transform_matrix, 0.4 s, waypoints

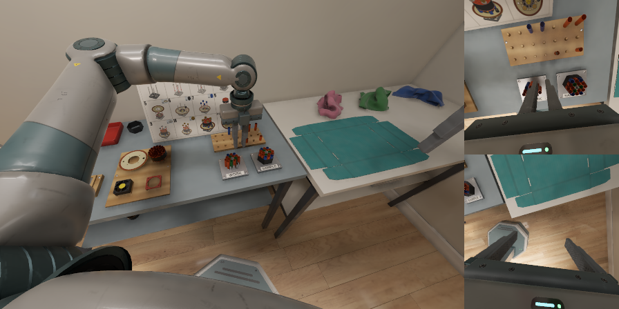R 447 -434 264, 0 0 -100, 0 -100 0, 128. L 552 66 88, 0 0 -100, 41 -91 0, 20. Base. Head 11 49. Camera 131 13 511, 65 12 -75, 19 -98 0
right matrix: 1.000 0.000 -0.002 0.447 0.000 -1.000 0.002 -0.434 -0.002 -0.002 -1.000 0.264; gripper: 0.128
left matrix: 0.913 0.408 -0.002 0.552 0.408 -0.913 0.000 0.066 -0.002 -0.001 -1.000 0.088; gripper: 0.020
base: 0.000 0.000 0.000
head: 0.189 0.851

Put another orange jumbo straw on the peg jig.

right matrix: 1.000 0.000 -0.001 0.447 0.000 -1.000 0.001 -0.434 -0.001 -0.001 -1.000 0.265
left matrix: 0.913 0.408 0.004 0.692 0.408 -0.913 -0.001 0.047 0.003 0.002 -1.000 0.086
